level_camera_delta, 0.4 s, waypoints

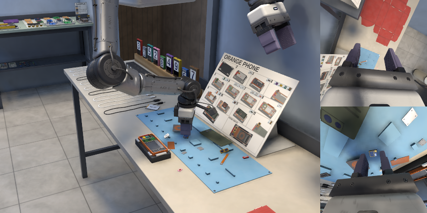R 101 611 1157, 0 100 0, -21 0 -98, 32. L 304 204 844, 37 83 -42, -76 1 -65, 63. Base. Camera 645, 0 41 91, 100 0 0

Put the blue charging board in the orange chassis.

R501522500500499500500 B500500500
